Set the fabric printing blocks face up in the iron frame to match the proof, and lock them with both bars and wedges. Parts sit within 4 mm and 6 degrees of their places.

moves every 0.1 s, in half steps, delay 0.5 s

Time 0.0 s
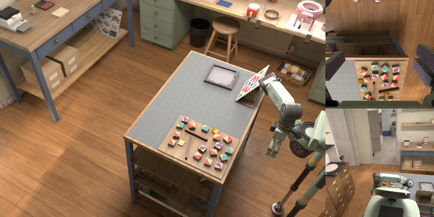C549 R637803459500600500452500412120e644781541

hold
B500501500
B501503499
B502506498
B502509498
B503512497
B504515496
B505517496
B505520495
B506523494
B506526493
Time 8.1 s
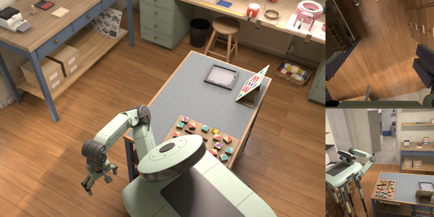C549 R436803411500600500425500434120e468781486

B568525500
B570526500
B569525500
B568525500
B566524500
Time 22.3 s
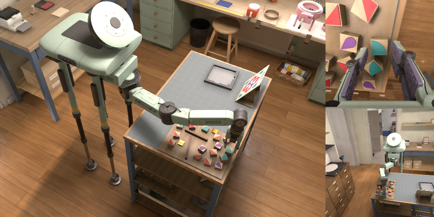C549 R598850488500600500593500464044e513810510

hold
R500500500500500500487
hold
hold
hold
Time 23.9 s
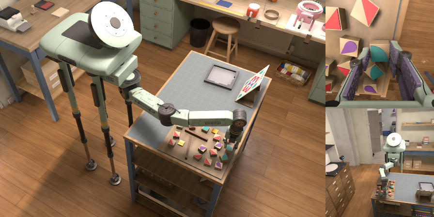C549 R598848491500600500592500461035e512808509

R500500625502532501500
R500500627502534501500
R500500625502534501500
R501500623502534501500
R501500623502534501500
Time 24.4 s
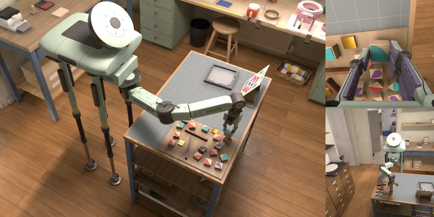C549 R598845519500600499579499439035e511805509

R500500625500534500500
R501500623500532500500
R502500621502532501500
R501498623502534501500
R498498625500534500500
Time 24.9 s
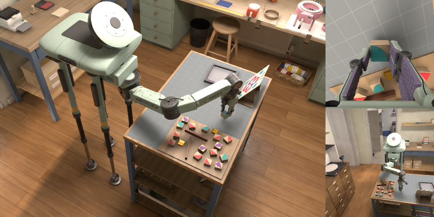C549 R598845550500600500559500419035e516803515

R500500621501532498500
R502500621501532498500
R502500621500534500500
R501500623500534500500
R499500623501532498500
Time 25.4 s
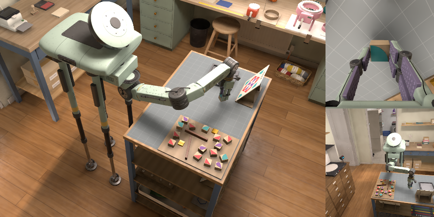C549 R598845584499600500531500405035e526800529

R500500625503532499500
R502500621501532498500
R500500621500532500500
R499500618501532498500
R499500610501530498500
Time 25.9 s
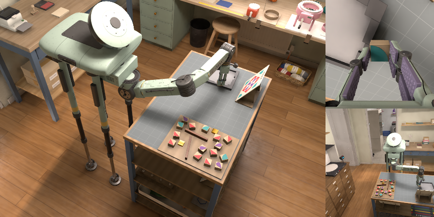C549 R599845617499600499500499400035e536798550

R501500594501524498500
R502500566501518498500
R501500540501512498500
R500498517
hold
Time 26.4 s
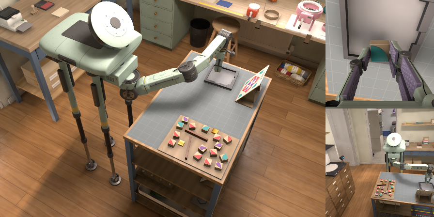C549 R599845653499600500467499405035e541799586

hold
hold
R501510498
R501520498
R500530500
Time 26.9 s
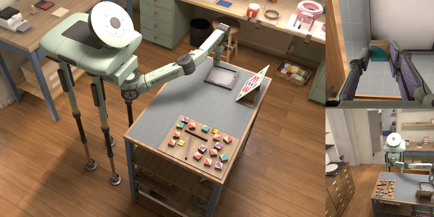C549 R599845663500600500459500409035e539801598

R500532500
R500530500
R500524500
R501518503
R501512503500500500510
R499506502500500500504
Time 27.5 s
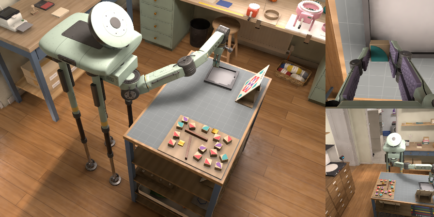C549 R599851663500600500459500409035e540803596

hold
hold
hold
hold
hold
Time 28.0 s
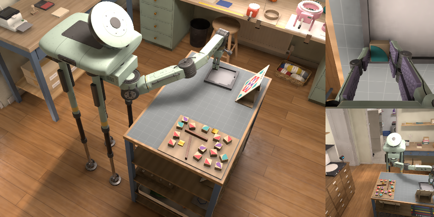C549 R599855664500600500459500409039e541805595

R500492500
R500484500
R500470500
R501460498
R500466487500496500500
R499480472500490500504
R499492442500480500500
R496496416500470500500
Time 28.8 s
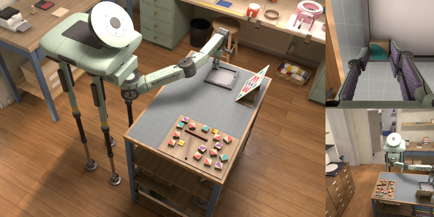C549 R599853664500600500459500409040e541804595

R495498394501464503500
R495500382501460503500
R495502375499458502500
R493500377500456500500
R495500377500456500500
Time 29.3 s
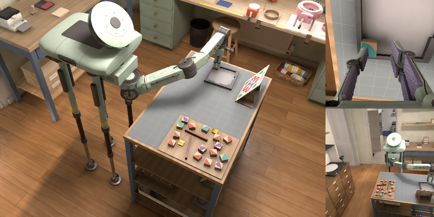C549 R598846652501600500472500404044e541799583

R495500375499458502500
R495502377499458502500
R493502375499456502500
R495500377499458502500
R495500377497458501500
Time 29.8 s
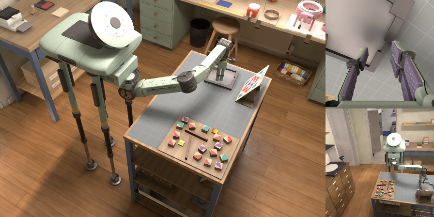C549 R597846623501600501507501400044e538798558

R495500377498458499500
R494500379500458500500
R495500377499456502500
R495502377499456502500
R495502377500458500500
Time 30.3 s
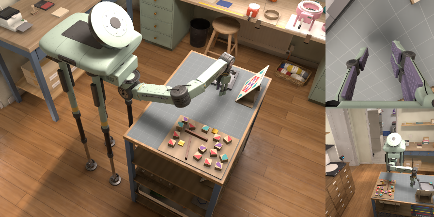C549 R595846586500600500549500413044e526800529

R494500379498458499500
R494500379498458499500
R495500377500456500500
R495500377500456500500
R495500377498456499500
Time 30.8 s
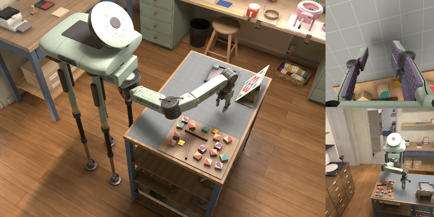C549 R594847555500600501577501436044e516803515

R493500375498456499500
R495502377498456499500
R495502377498456499500
R495500382498458499500
R496500392498462499500
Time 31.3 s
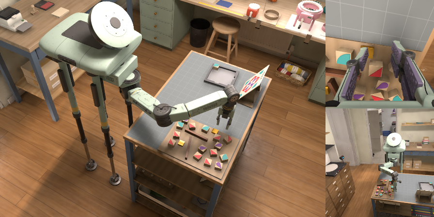C549 R592846519500600501597500475044e505808505

R497500408498468499500
R498504434498476499500
R499506461498484499500
R502504484
hold
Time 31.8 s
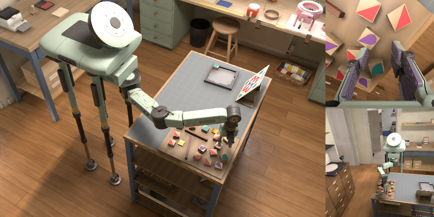C549 R590847487500600501599500514044e504809504

hold
hold
R500510500
R500520500
R500526500
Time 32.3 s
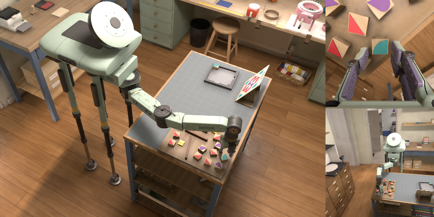C549 R589848476500600501596500527044e507809505

R500528500
R500524500
R500516500
R500508500
hold
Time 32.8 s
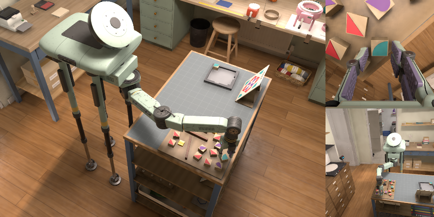C549 R589851476500600501596500526044e506811504

R500502500
R500502500499500502487
R500500500
hold
hold
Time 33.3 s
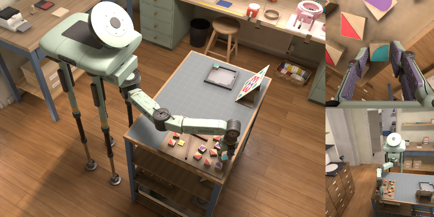C549 R589855476500600501596500526044e505813503

hold
hold
hold
hold
R500492500
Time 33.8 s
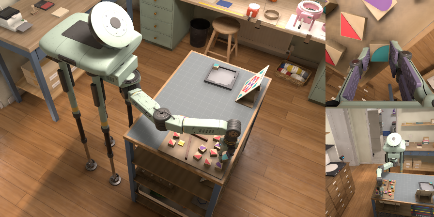C549 R589855476499600500596501526035e506813504

R499482502
R499466515498504499500
R500456530498512499500
R500462555500522500500
R499476582502534501500
R498488603502542501500
R497496616502546501500
R497502622502550501500
R498502625502550501500e505502504
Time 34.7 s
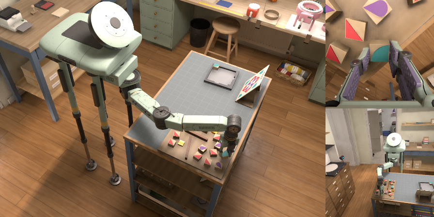C549 R589848481500600499598500520035e505809504

R498500626502550501500
R498500626502552501500
R498500625500552500500
R499500623502550501500
R497500622502550501500
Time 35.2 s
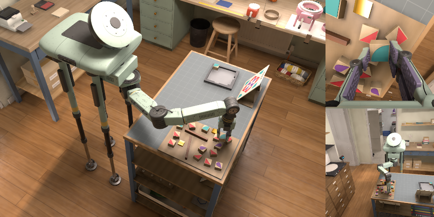C549 R589845510500600499598500479035e502807503

R497500624502550501500
R498500625501550498500
R499500623501550498500
R498500625502552501500
R497500622502552501500
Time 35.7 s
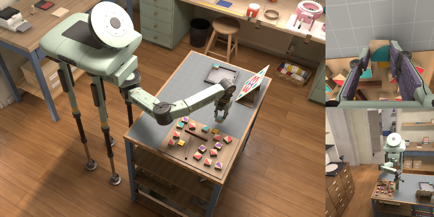C549 R588845540500600499580500440035e507805507

R498500620500550500500
R497498624500550500500
R499498623501550498500
R498500620501550498500e548510574
R496500619500550500500e547518576
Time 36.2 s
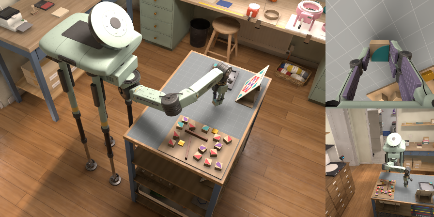C549 R588846577499600500540500408035e520798522

R497502622502550501500
R499500610501546498500
R498498590501538498500
R499498563501528498500
R501500540500518500500
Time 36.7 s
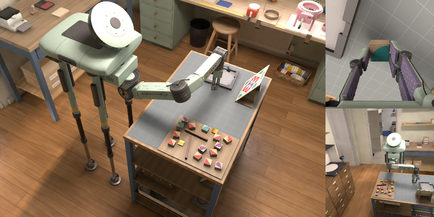C549 R587845610499600500495500400035e533797543

R500500517
hold
hold
R500500500
R499502502
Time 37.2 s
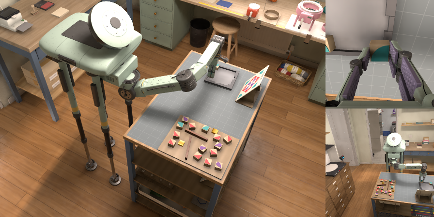C549 R587845634500600499462499408035e537795559

R498510499
R498520499
R500528500503500499500
R500532500
R499528497500500500500
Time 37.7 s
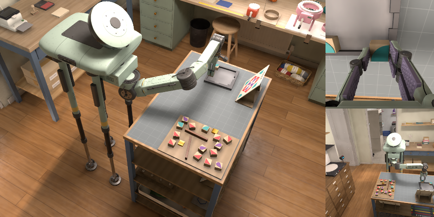C549 R587845636500600500459499409035e538795561

R499524497
R498518499
R499512497500500500510
R501504498500500500504
hold
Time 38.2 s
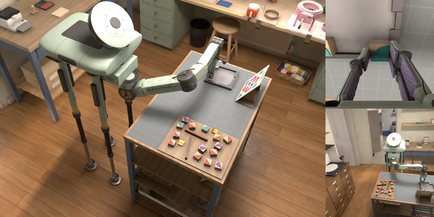C549 R586852636500600500459500409035e539798559

hold
hold
R500500500
hold
hold
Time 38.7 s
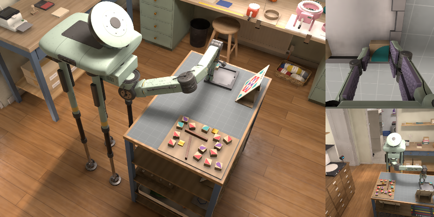C549 R586855635500600500459500409040e539799558

R500494500
R500484500
R500468500
R499458497
R498464487
R498478470500498500504
R497492444500494500500
R493498417500492500500
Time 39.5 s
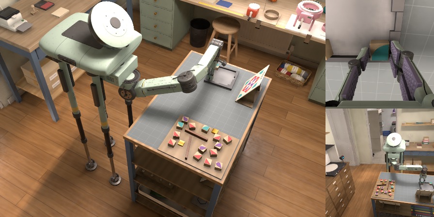C549 R586852635500600500459500409040e538798559

R492500391500490500500
R491500380500490500500
R492502372499490502500
R491500374499490502500
R491500374499488502500
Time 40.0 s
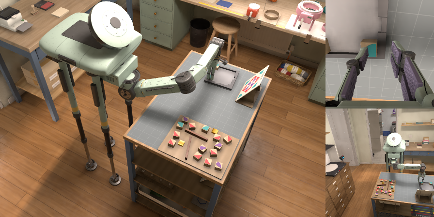C549 R585846626500600500462500408044e536795554

R491500374499488502500e446518424
R491502376499490502500
R492502372498490499500
R492500372498488499500
R491498374500488500500
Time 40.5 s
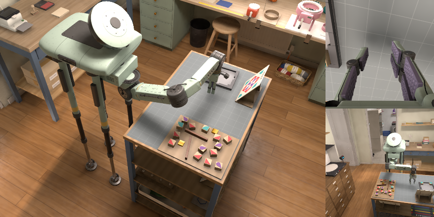C549 R583846590500600501472501404044e521796524

R491500376499490502500
R491502374497490501500
R491500374498490499500
R490500371500488500500
R491500374500488500500
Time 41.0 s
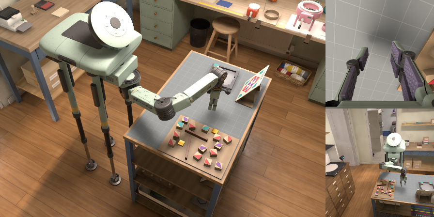C549 R580847559500600501481501402044e508799510

R493502377498490499500
R492502372497490501500
R491500376497490501500
R492500389498490499500
R493500404498490499500
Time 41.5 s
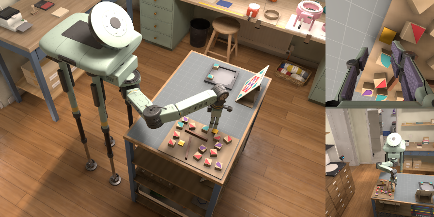C549 R578847525500600501491501400044e494803500

R495504430
R497506461498498499500
R500504481498498499500
hold
hold
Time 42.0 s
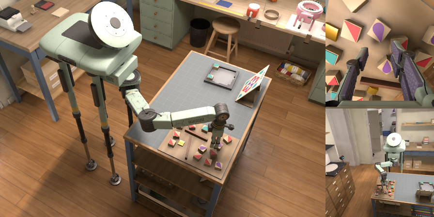C549 R575847490500600501502501400044e488806496

hold
hold
hold
R499510502
R499520502
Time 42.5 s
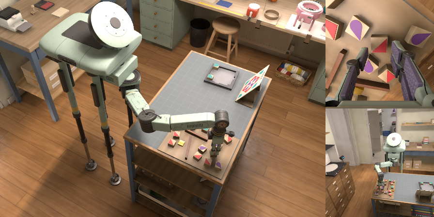C549 R575848484500600500504500400044e488807496

R500528500
R500530500
R499524502
R499516502
R500508500
R501504498
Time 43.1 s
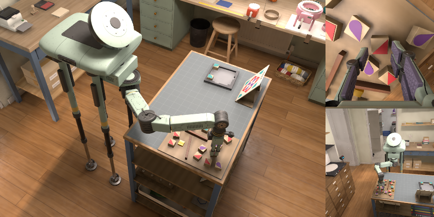C549 R575851484500600500503500400044e487809495

hold
R500500500500500500487
hold
hold
hold
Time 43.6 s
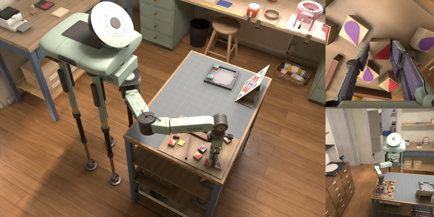C549 R575855485500600500503500400044e487811494

hold
hold
hold
hold
R500494500
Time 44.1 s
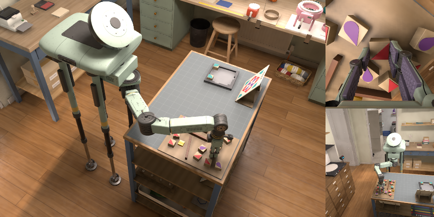C549 R575855485500600500503500400035e487811494

R500484500
R500466500
R501456503
R502460513500494500500
R505476529500484500500
R508488556500470500500
R511496582500458500500
R515500607502446501500e521510505
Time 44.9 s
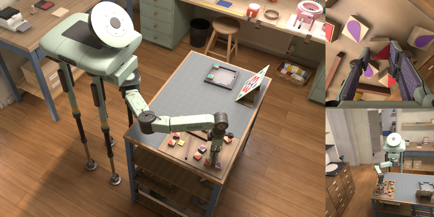C549 R575849485500600500503500400035e487807495

R518500617502438501500
R519500621502436501500
R517500625502436501500e534484523
R517500625500436500500e537476528
R516500622500436500500e542486530
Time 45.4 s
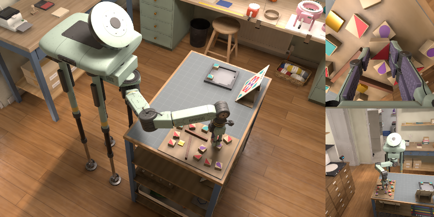C549 R577845503500600500535500406035e490807497

R517500620502436501500
R518500623502434501500
R518498623503436499500
R517500625503436499500
R519500621500436500500
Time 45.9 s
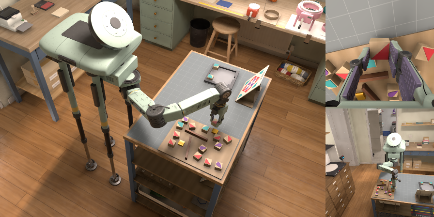C549 R582846536500600499582500443035e500804503

R518500623500436500500
R518500623501436498500
R518500623503436499500
R518500619502438501500
R518500623500436500500
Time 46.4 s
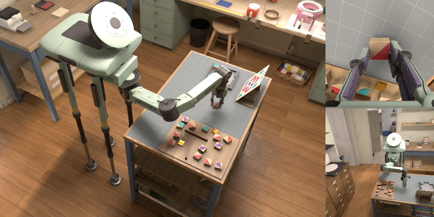C549 R587845569499600500600501501035e517805516

R516500622501436498500
R516500622501436498500
R516500610501442498500
R515500596501450498500
R509500565503466499500
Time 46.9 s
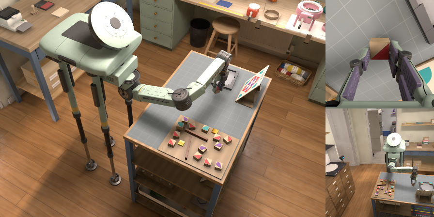C549 R592845599499600500585501552035e531806533

R506498538503480499500
R504498514501490498500
hold
R501500498
hold
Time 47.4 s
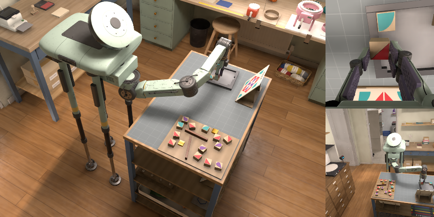C549 R596846629499600500547501588035e541807558

R500502500
R500510500
R501518498
R503526499
R500532500
R498530499
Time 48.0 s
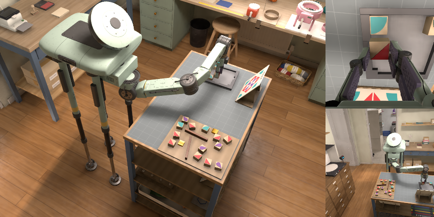C549 R596845632500600500541500591035e542807563

R498524499
R501516498
R501512498500500500510
R499506497500500500504
hold
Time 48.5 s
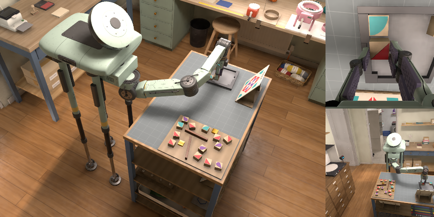C549 R596851631500600500541500591035e543809562

hold
hold
hold
hold
R500494500
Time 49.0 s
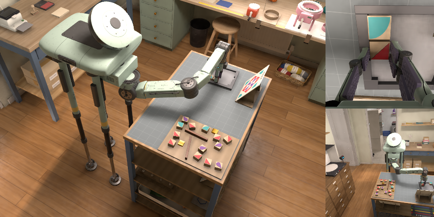C549 R596855631500600500541500591040e543811560

R500484500
R500470500
R501460498500502500500
R498466489500504500500
R495478473500508500504
R491490442500516500500
R485498416500522500500
